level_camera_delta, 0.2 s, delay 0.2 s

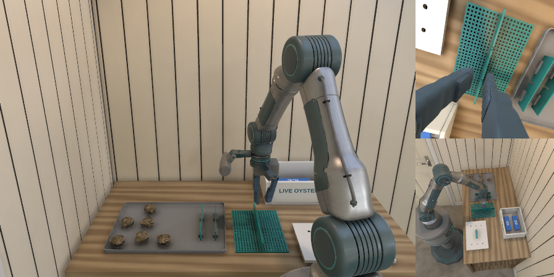R 168 635 1094, 0 100 2, -100 0 1, 20. Base. Camera 755, -1 35 94, 100 2 0

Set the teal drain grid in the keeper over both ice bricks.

R492512489498501500500
